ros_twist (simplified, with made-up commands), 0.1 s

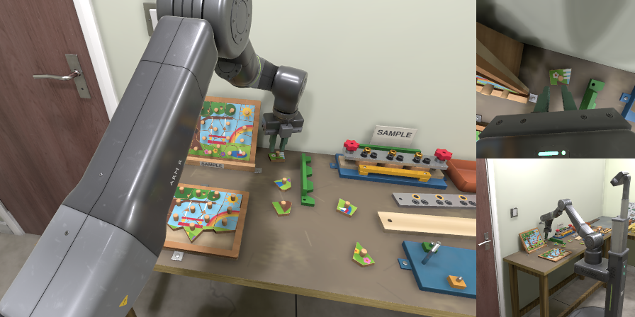R 732 -204 862, 16 6 -99, 34 -94 0, 23. Base. Camera 27 -186 1331, 79 12 -60, 16 -99 2

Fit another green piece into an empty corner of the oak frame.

twist: {linear: {x: 0.046, y: -0.014, z: -0.041}, angular: {x: 0.02, y: -0.11, z: 0.62}}
gripper: {position: 0.023}
cmd_vel: {linear: {x: 0.000, y: 0.000}, angular: {z: 0.00}}
